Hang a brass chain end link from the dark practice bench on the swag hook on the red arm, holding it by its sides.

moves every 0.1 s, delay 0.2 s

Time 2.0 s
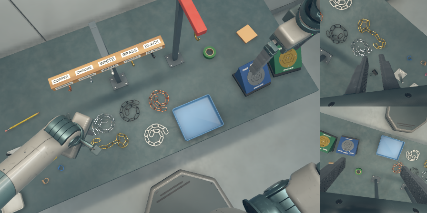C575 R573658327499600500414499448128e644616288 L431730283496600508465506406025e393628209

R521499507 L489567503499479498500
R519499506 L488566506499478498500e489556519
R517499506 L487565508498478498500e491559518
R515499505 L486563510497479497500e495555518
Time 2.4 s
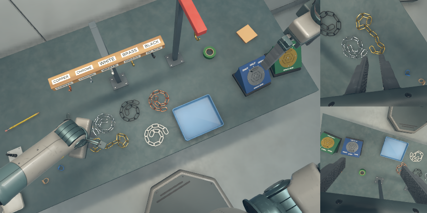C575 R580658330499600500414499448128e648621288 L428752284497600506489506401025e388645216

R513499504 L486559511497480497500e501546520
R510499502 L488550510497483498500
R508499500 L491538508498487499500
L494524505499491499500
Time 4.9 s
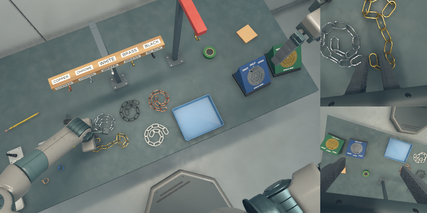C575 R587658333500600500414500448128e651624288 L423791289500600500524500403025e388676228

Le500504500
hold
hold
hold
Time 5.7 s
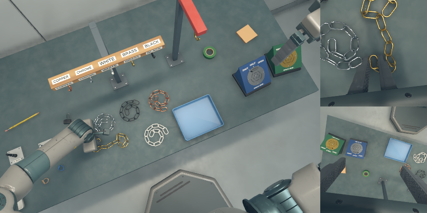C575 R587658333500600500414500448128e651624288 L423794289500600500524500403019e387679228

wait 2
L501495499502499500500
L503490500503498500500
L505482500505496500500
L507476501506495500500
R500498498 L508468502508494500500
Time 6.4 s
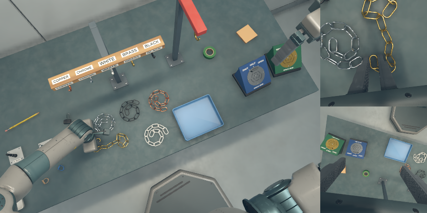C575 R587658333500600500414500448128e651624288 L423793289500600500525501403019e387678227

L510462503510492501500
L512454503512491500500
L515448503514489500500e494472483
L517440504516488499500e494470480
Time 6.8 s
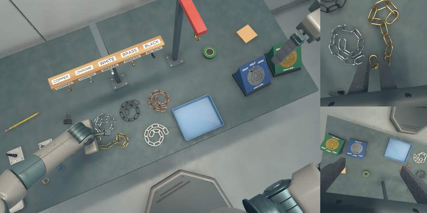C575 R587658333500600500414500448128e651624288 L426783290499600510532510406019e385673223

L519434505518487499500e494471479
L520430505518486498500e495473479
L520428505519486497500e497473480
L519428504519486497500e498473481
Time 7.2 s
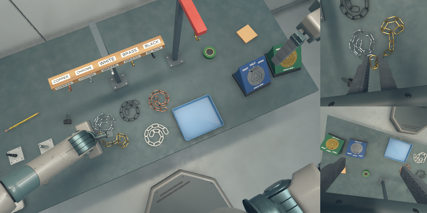C575 R587658333500600500414500448128e651624288 L431765292496596527544526414019e383663216

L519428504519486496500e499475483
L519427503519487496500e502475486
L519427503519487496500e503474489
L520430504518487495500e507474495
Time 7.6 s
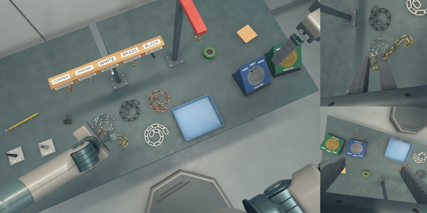C575 R587658333500600500414500448128e651624288 L438741294493588546558541430019e382654210

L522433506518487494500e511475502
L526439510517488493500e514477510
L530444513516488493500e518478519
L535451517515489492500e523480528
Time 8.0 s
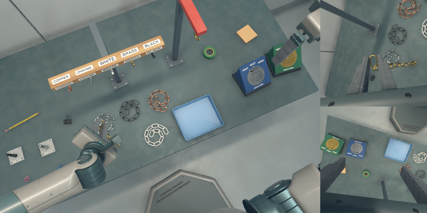C575 R587658333500600500414500448128e651624288 L445717295489577562570550449019e384645207

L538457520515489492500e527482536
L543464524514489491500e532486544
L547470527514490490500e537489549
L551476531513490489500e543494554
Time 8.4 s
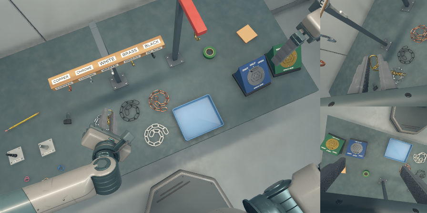C575 R587658333500600500414500448128e651624288 L456700301486566573580551469019e391638215

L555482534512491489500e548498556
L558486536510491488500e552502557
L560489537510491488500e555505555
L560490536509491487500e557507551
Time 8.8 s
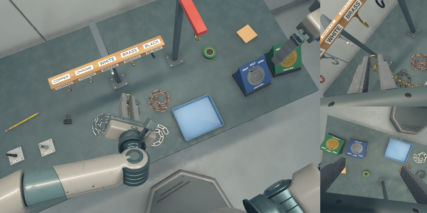C575 R587658333500600500414500448128e651624288 L472692312484557580588545486019e404634232

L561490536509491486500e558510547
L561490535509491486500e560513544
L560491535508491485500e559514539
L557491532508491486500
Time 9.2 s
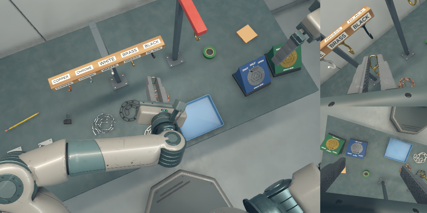C575 R587658333500600500414500448128e651624288 L490689323483552584594534498019e423635250

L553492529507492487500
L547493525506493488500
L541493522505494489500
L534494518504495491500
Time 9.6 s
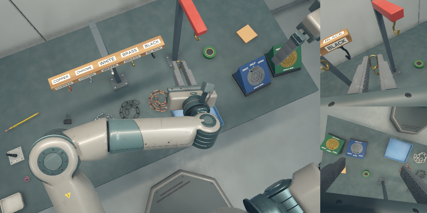C575 R587658333500600500414500448128e651624288 L512686337481547586598516513019e443640262

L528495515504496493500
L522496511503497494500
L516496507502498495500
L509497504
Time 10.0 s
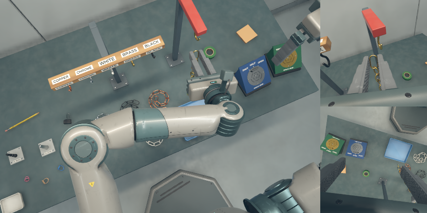C575 R587658333500600500414500448128e651624288 L524684344480545587598504520019e455644267

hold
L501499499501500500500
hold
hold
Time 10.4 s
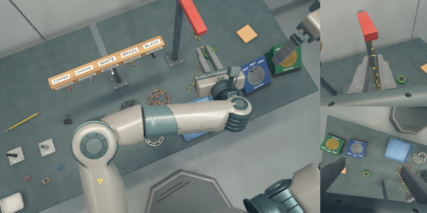C575 R587658333500600500414500448128e651624288 L529684347480545587598500522019e459645269

hold
hold
hold
L499498498
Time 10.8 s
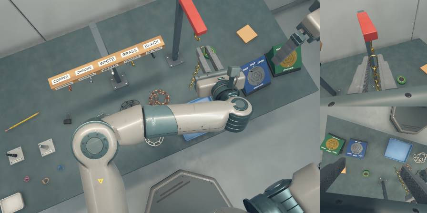C575 R587658333500600500414500448128e651624288 L529684347480544587598500522019e460645269

hold
hold
hold
L499499503
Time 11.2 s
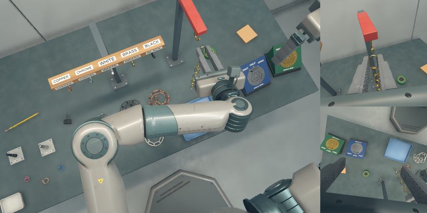C575 R587658333500600500414500448128e651624288 L529684347480544587598500522019e459645269

L497499508e502499500
L496499514e502501501
L495499518
L495500518
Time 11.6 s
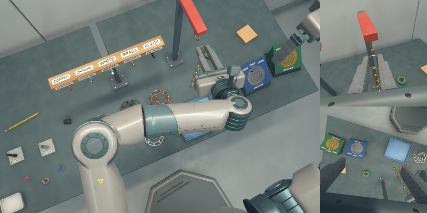C575 R587658333500600500414500448128e651624288 L528684348480544587597500522019e460645269

L495501516
L496502513501500500500
L496504511
L497506508503500500500
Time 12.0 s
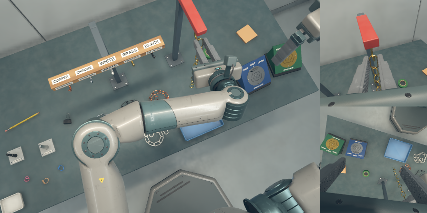C575 R587658333500600500414500448128e651624288 L527684354480545587597500522019e460646269

L498508506504500501500
L498509503505500501500
L498509502505500501500
L499508500505500501500
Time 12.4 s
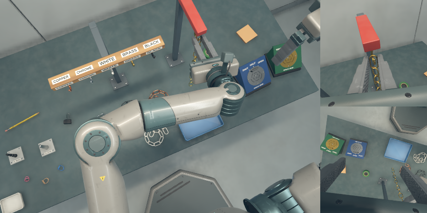C575 R587658333500600500414500448128e651624288 L526687358480542588597500522019e460648270

L499507500505500501500
L499506499505500501500
L499505499504500501500
L500503499
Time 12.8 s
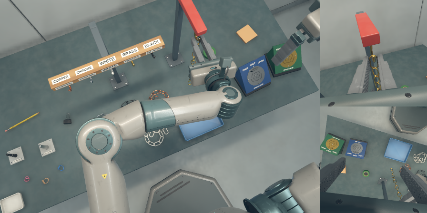C575 R587658333500600500414500448128e651624288 L525690359479537591597500522019e460651271

hold
L500500498501500500500
hold
hold
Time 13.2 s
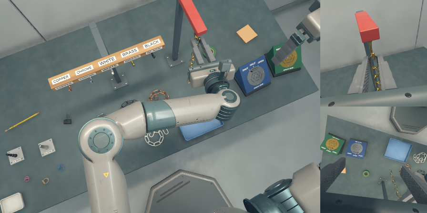C575 R587658333500600500414500448128e651624288 L525691359479534592597500522019e460652271

hold
hold
hold
hold
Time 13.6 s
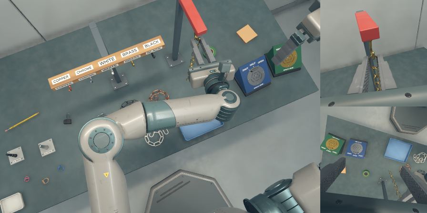C575 R587658333500600500414500448128e651624288 L525692359479533592597500522019e460653271

hold
hold
hold
L499498499500500500531
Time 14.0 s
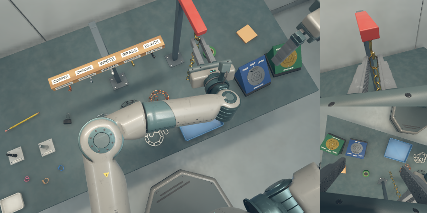C575 R587658333500600500414500448128e651624288 L525692359479533592597500522019e460653271

hold
hold
L500499498
hold
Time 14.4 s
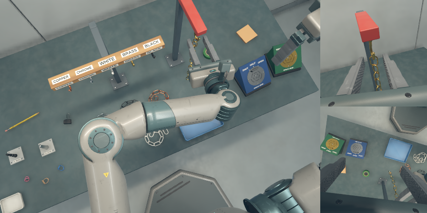C575 R587658333500600500414500448128e651624288 L525692360479533592597500522050e460653271

L501497493
L502494486498500499500
L504489476497500499500
L506484467495499499500e502483495
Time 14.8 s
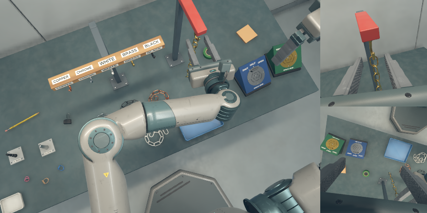C575 R587658333500600500414500448128e651624288 L525691359479534592597500522050e460652271

L508481461494499499500
L509479458493499499500
L508482462494500499500
L506485468495500499500
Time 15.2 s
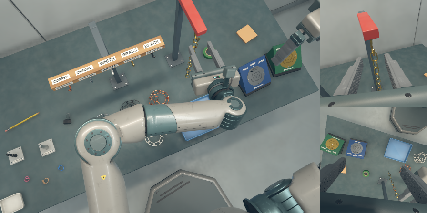C575 R587658333500600500414500448128e651624288 L527687350479538590597500523050e460648270

L503490479
L501494488498499499500
hold
hold
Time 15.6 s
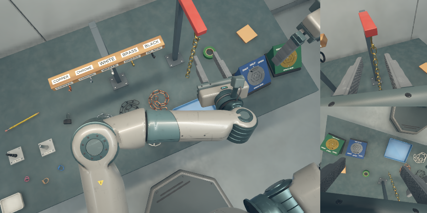C575 R587658333500600500414500448128e651624288 L530682339480544588597500523050e460643268

hold
hold
hold
hold
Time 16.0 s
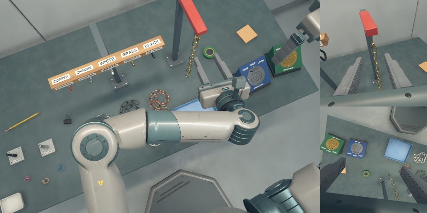C575 R587658333500600500414500448128e651624288 L530682338479545587597500523050e460643268

L499499498
hold
hold
hold
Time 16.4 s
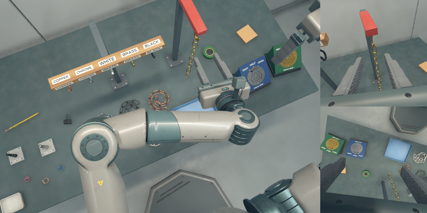C575 R587658333500600500414500448128e651624288 L530682338479545587597500523050e460643268

hold
hold
hold
hold
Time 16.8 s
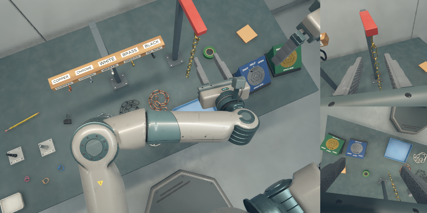C575 R587658333500600500414500448128e651624288 L530682338479545587597500523050e460643268

hold
hold
hold
hold
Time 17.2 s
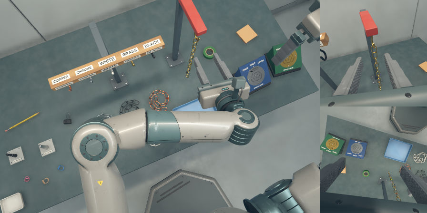C575 R587658333500600500414500448128e651624288 L530682338479545587597500523050e460643268

hold
hold
hold
hold
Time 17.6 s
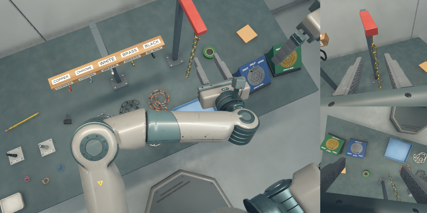C575 R587658333500600500414500448128e651624288 L530682338479545587597500523050e460643268

hold
hold
hold
hold
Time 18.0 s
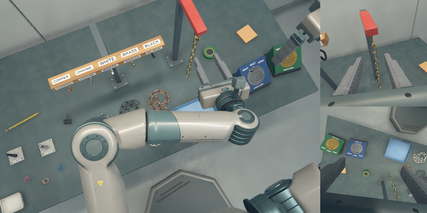C575 R587658333500600500414500448128e651624288 L530682338479545587597500523050e460643268

done
